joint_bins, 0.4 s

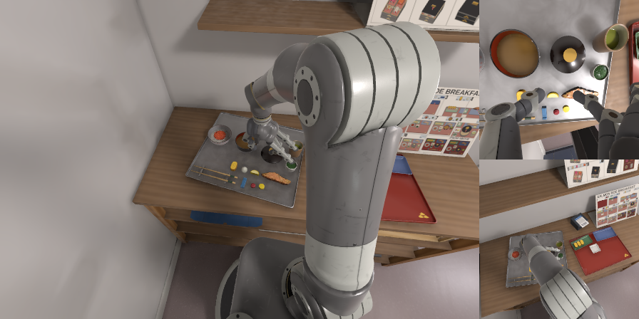R joints -34 20 -11 113 -18 53 114, 521 172 129, 8 -10 -99, -19 -98 8, 52, tips 0 -39 176, 30 124 157, 0 37 178, -30 124 157. Torso joints 748. Base. Camera 11 171 766, 56 11 -82, 19 -98 0

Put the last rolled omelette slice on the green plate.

90 140 109 114 138 143 255 88 128 128 128 128 128 128 128 128 128 128 128 128 128 128 128 128
